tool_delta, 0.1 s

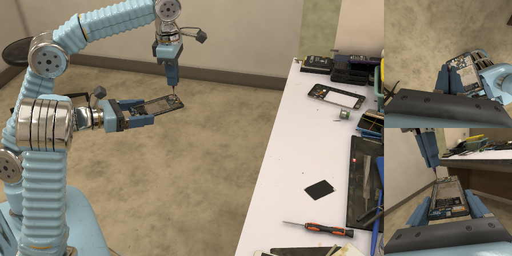R -177 678 944, 89 21 40, 41 0 -91, 75. L -93 620 1013, 0 100 0, -23 0 -97, 7. Camera 695, -4 62 78, 100 6 0

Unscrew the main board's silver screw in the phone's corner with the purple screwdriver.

R500500500500500500490 L499501498500501533493
